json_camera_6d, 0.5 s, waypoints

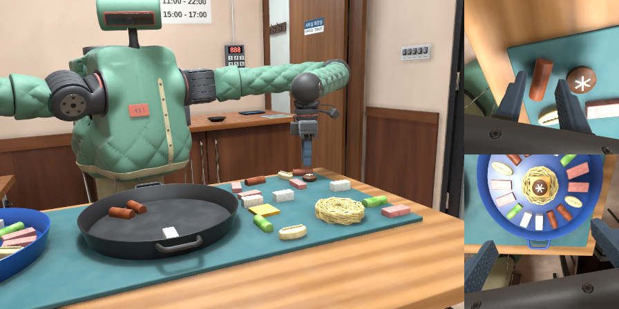R -520 -86 603, 5 98 22, -81 16 -56, 110. L 218 16 1071, 4 98 22, -6 22 -97, 34. Base. Camera 313, -5 -98 -22
{"right": {"position": [-0.520, -0.086, 0.603], "rotation": [0.581, 0.150, -0.800, -0.813, 0.163, -0.560], "gripper": 0.110}, "left": {"position": [0.218, 0.016, 1.071], "rotation": [0.997, -0.029, -0.070, -0.062, 0.220, -0.974], "gripper": 0.034}, "base": [0.000, 0.000, 0.000]}

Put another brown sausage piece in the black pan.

{"right": {"position": [-0.519, -0.086, 0.603], "rotation": [0.581, 0.150, -0.800, -0.813, 0.162, -0.560], "gripper": 0.110}, "left": {"position": [0.219, 0.044, 1.077], "rotation": [0.997, -0.032, -0.076, -0.068, 0.213, -0.975], "gripper": 0.028}, "base": [0.000, -0.001, -0.001]}
